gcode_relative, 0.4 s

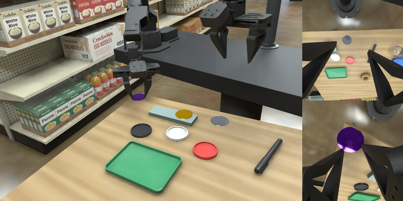R 420 -172 14, 7 5 -100, -79 62 -3, 38. L 338 122 183, -3 4 -100, 7 100 4, 66. Camera 909 397 415, -60 -63 -49, -69 72 -8

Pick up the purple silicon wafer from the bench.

T1 G91 G1 X-5.7 Y-4.0 Z0.1 A0.2 B-0.2 C1.6 S38.0
T2 G91 G1 X0.0 Y-0.1 Z0.0
